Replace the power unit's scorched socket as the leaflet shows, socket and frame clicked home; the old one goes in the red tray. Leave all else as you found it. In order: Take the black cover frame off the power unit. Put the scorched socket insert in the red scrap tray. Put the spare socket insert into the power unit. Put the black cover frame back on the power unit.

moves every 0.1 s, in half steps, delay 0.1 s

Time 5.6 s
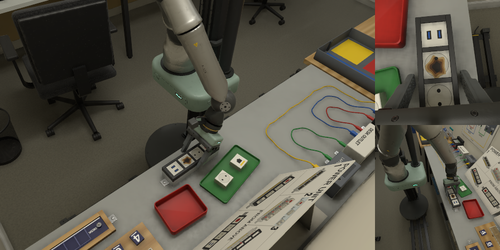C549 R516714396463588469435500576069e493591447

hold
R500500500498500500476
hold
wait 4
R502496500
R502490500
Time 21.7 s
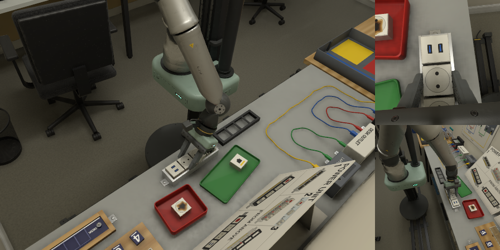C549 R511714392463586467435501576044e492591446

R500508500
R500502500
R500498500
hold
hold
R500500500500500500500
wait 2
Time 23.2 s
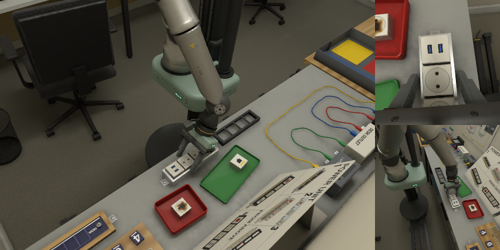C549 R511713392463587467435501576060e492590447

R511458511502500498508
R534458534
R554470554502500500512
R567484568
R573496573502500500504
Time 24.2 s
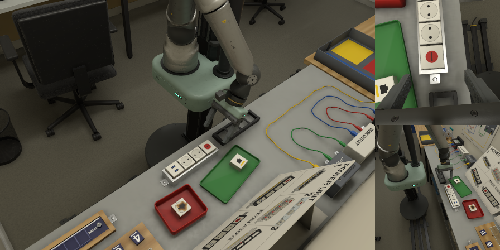C549 R543704423464588468434501576086e509582456

R552502553
R539500539
R524502524502500498500
R509502509
R502500502
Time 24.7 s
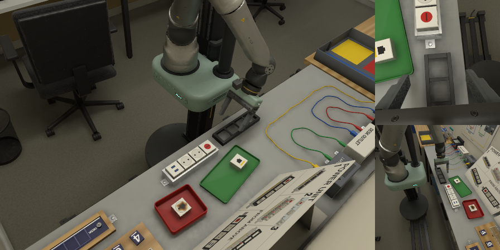C549 R552705432465589469435501576086e514583455

hold
hold
R509512509
R521526519500500500493
R532540528
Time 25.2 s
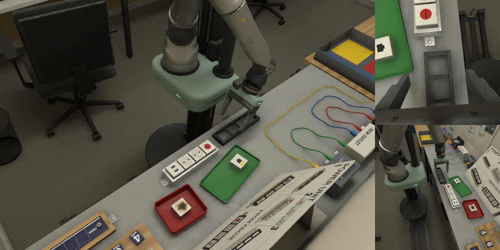C549 R553707433465589470435500576086e517585453

R536548532500500500494
R530548524
R517540515500500500497
R507530508
R502522502
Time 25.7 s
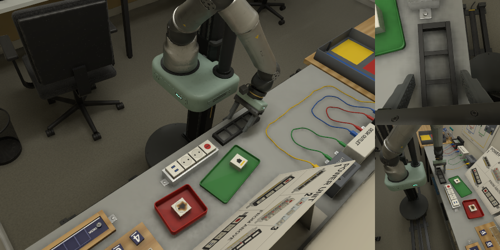C549 R560718439465589470435500576071e528595445

R500514500
R500510500
hold
hold
R500500500500500500475
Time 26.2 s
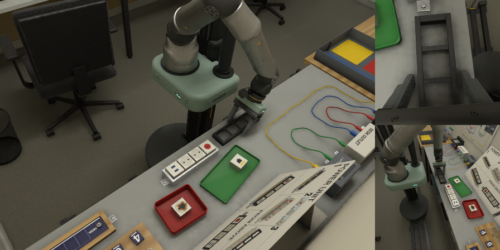C549 R560721439465589470435500576071e529596444

hold
hold
hold
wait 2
R500480500
R498456498
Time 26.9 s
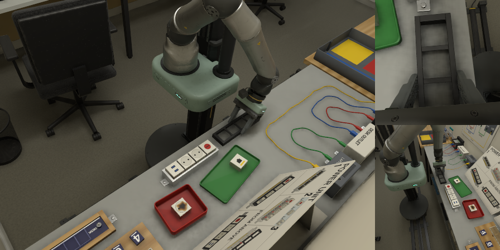C549 R560721439465589470435500576057e528595445

R492432495
R483422483
R461440461e438458536
R440470438
R429490427
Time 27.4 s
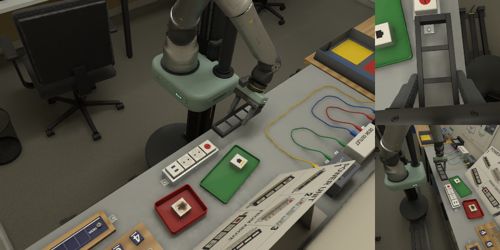C549 R554705433465589470435500576057e514584455

R427498427
R425500427
R425500425
R425498425
R427500427
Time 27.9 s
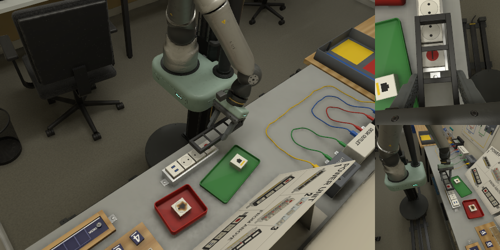C549 R533704413465589470435500576057e501582456

R431504433
R440508438e461514485
R455512455
R470516472
R487516485
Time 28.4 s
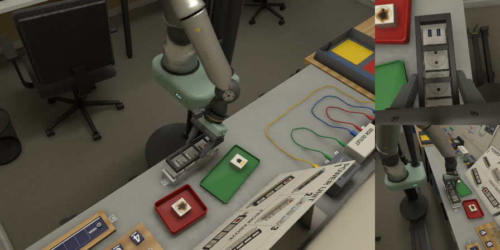C549 R517706397465589470435500576057e493586452

R494516494
R500510498
hold
hold
hold
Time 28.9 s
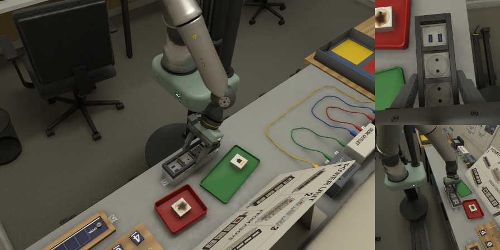C549 R516709396465589470435500576057e492587450

R500502502
R498506502
R498508500
R500508500
R502506500
R500506500
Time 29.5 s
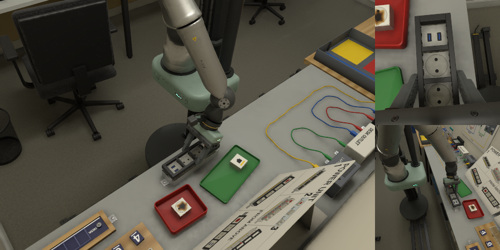C549 R516711396465589470435500576057e492588449

hold
hold
hold
R502506500
R500514500
R500518500
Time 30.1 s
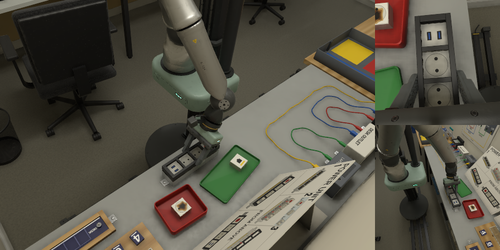C549 R516713396465589470435500576057e493589448

R500518500
R500520500
R500522500
R500514500
R500506500
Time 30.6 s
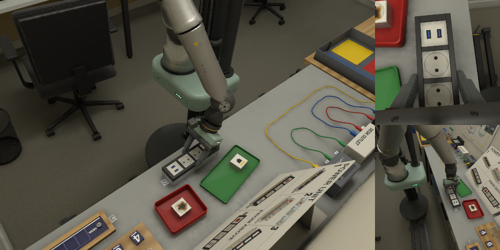C549 R516714396464588469435500576057e493590447

R500502500
R500498500
hold
hold
R500500500500500500500
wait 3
R500500500500500500517
hold
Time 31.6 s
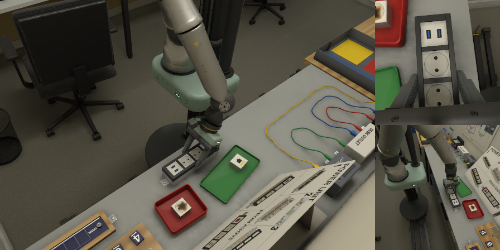C549 R516714396464588469435500576074e493590447

hold
hold
R500492500
R500472500502500498500
R504448504502500498508
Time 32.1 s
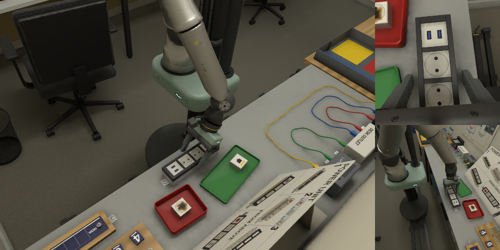C549 R516711396465589470435500576074e493588449

R511424509
R519414517500500502505
R524418522
R523432520
R519452515
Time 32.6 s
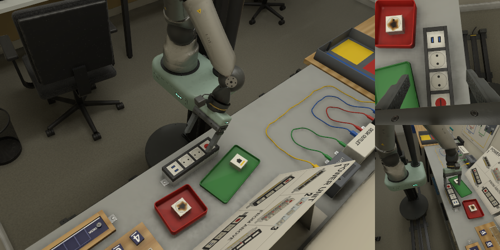C549 R522689401465588469435500576088e496577466

R513470509
hold
R500498502500500500503
hold
hold
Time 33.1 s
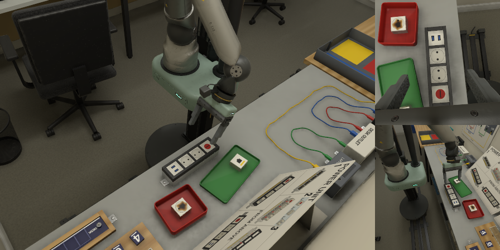C549 R523686402465588470435500576091e497575469

hold
hold
hold
hold
hold
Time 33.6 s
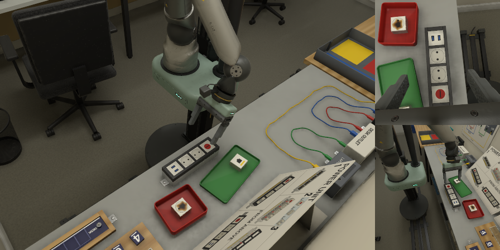C549 R523686402465588470435500576091e497575469

hold
hold
hold
hold
hold
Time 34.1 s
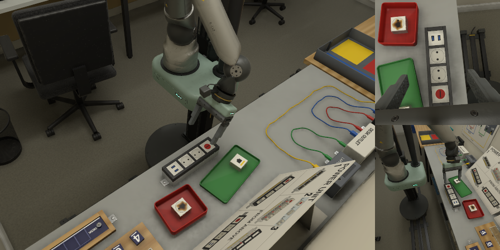C549 R523686402465588470435500576091e497575469

done
